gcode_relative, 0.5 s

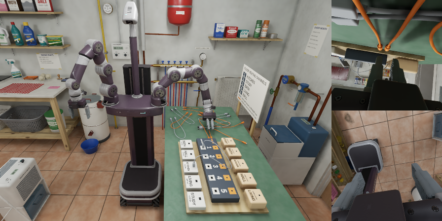R 284 -323 195, 0 0 -100, 0 -100 0, 94. L 198 574 54, 82 2 -57, -2 100 0, 18. Base. Camera 1330 242 823, -88 0 -48, -1 100 1

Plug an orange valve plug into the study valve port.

T1 G91 G1 X0.2 Y0.0 Z0.0
T2 G91 G1 X34.3 Y4.6 Z-16.2 A-0.2 B0.6 C-0.9 S18.0
